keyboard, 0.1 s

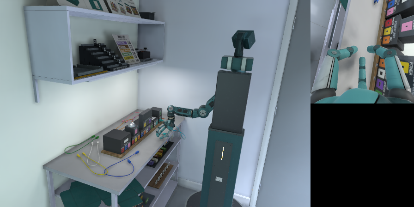R 60 783 1649, -65 65 -40, -73 -38 57, 29, tips 0 -23 153, 20 11 152, -19 11 153. Base. Camera 1671, 1 30 95, 100 -4 0

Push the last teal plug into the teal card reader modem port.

B 19 0 0.0
